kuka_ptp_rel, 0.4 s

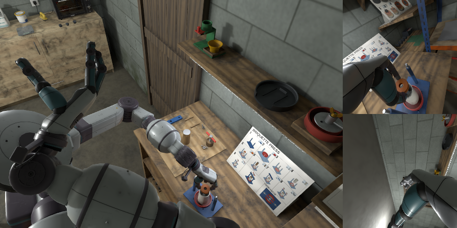R joints 124 31 -23 140 -128 83 6, 231 -14 1047, 1 80 60, 100 2 -5, 119, tips 21 -14 152, 30 130 154, 6 130 155. L joints 84 28 -85 106 48 -61 51, 655 -113 171, -4 -8 -100, -84 55 -1, 27, tips 21 -25 153, 22 -90 155, 9 -55 79. Torso joints 540. Base. Camera 248 -516 1331, 31 61 -73, 89 -46 -1

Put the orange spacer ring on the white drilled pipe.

R: PTP_REL {A1 -0.18, A2 0.09, A3 0.06, A4 0.00, A5 0.01, A6 -0.11, A7 -0.08}
L: PTP_REL {A1 -0.50, A2 -0.18, A3 -0.14, A4 -0.39, A5 -0.49, A6 0.31, A7 -0.03}
L: GRIP(11.5)
